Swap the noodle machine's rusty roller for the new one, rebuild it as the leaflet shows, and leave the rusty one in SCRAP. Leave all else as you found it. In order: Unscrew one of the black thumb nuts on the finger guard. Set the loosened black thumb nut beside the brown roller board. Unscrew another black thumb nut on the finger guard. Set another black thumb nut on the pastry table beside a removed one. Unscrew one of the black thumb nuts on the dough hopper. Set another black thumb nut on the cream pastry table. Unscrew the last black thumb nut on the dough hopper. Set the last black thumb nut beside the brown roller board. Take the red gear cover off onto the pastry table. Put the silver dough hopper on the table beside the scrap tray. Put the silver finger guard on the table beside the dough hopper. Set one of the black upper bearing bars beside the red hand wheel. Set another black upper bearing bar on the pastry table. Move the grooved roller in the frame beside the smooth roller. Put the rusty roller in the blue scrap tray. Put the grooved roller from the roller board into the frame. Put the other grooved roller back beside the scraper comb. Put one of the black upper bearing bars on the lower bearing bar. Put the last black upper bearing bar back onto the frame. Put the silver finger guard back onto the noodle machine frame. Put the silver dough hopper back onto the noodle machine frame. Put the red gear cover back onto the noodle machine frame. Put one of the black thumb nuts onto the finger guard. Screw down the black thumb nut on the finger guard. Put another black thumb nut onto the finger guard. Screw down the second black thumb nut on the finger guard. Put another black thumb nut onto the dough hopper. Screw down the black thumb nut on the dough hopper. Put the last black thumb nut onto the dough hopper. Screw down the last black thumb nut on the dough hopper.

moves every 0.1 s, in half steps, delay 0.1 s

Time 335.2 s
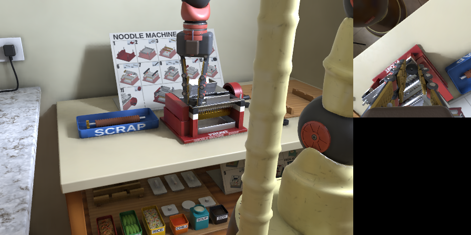C523 R510578472500600500406500533026e558456395

R503496497499630498500
R501496497501630497500
R501496497499630498500
R502498499500630500500
R502498499500630500500
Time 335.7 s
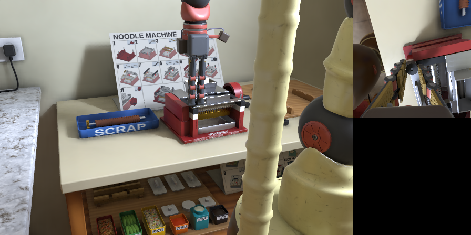C523 R510578472501600500489500599026e558456395

R502498499500630500500
R500498500500630500500
R500498500502630499500
R500498500502628499500
R501498502502628499500
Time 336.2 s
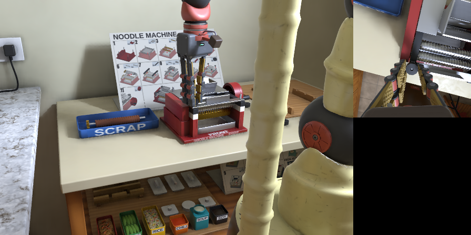C523 R510578471500600500585500553026e558456395

R501496502502630499500
R501496502502630499500
R503496501502630499500
R503496501501630497500
R503496501501630497500
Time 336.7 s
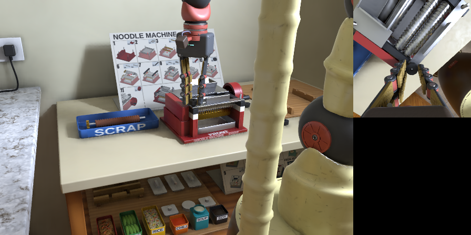C523 R510578471500600500585500447026e558456395

R503496501501630497500
R503496501502630499500
R504496501501630497500
R504496501501630497514
R504496501501630497508
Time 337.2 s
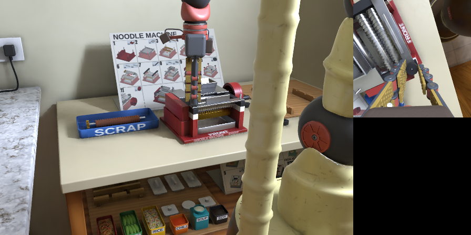C523 R510578471500600500489500401026e558456395

R504496501502622499500
R504496501502580499500
R504498499502526499500
R501498497500456500500
R501498497500404500500
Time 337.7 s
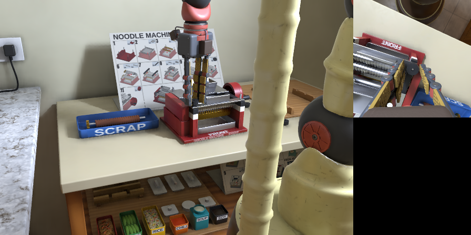C523 R510578472500600500431500428034e558456395

R502496499500376500500
R504496499501370502500
R504496499499370503500
R504496499498370501500
R502498499500370500500
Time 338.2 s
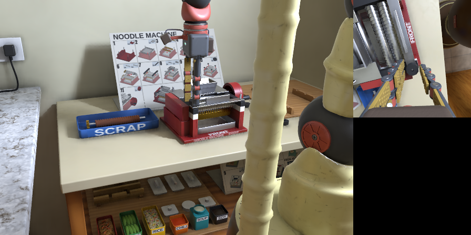C523 R510578472500600500540500408034e558456395

R502498499501370502500
R501498497499370503500
R504496499498370501500
R502496499500370500500
R502496499501372502500
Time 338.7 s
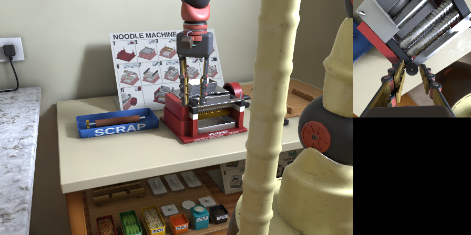C523 R510578472500600500599500485034e558456395

R502496499499372503500
R504498499499370503500
R504498499500370500500
R504498499501370502500
R501496497501370502500
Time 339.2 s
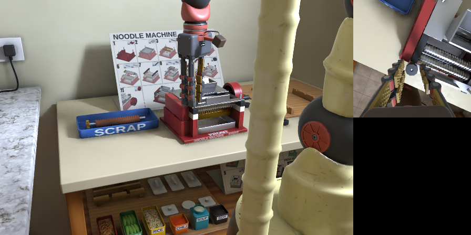C523 R510578472500600500547500588034e558456395

R502496499501370502500
R502496499500370500500
R502496499500370500500
R502498499499372503500
R504498499499372503500
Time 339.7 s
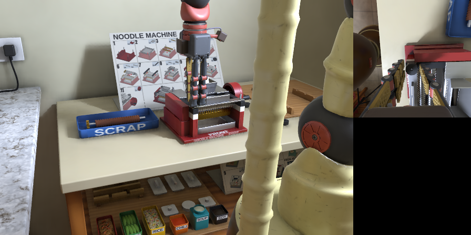C523 R510578472500600500450500587034e558456395

R504498499501370502500
R503496497501370502487
R501496497501370502500
R502496499500378500500
R502498499500420500500
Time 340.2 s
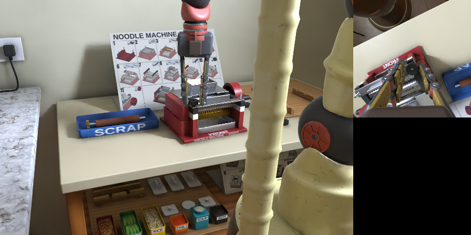C523 R510578472500600500400500493031e558456395

hold
hold
R504498499500500500500
hold
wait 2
R504498499500550500500
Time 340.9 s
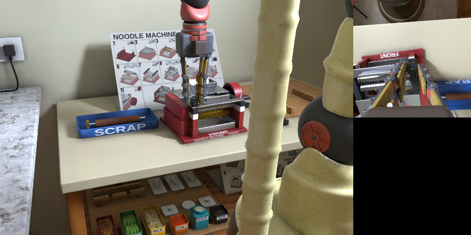C523 R510578472501600500405501469026e558456395

R504498499500600500500
R503498497500628500500
R503498497500628500500
R501498497501630497500
R501498497501630497500
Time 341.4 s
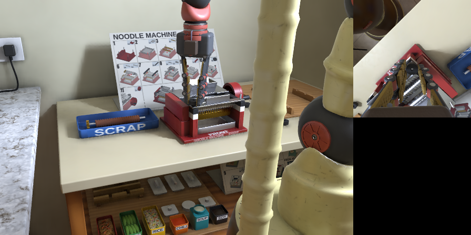C523 R510578472500600500415500553026e558456395

R501498497499630498500
R502498499500630500500
R502498499500630500500
R500498500500630500500
R500498500500630500500
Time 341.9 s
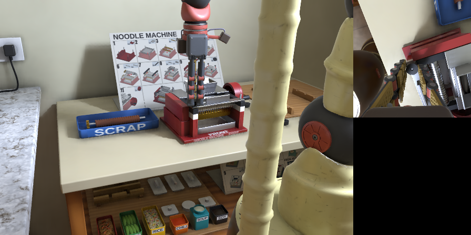C523 R511578472500600500500500600026e558456395

R500498500502630499500
R501498502502630499500
R501498502502630499500
R501498502502630499500
R501498502501628497500
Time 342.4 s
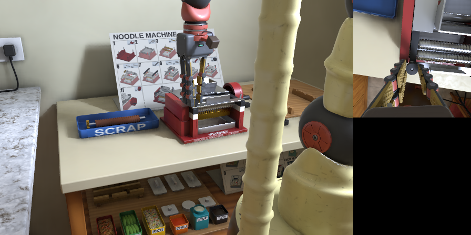C523 R510578471500600500590500543026e558457395

R503498501501628497500
R503496503502630499500
R503496503502630499500
R503496503501630497500
R504496501501630497500
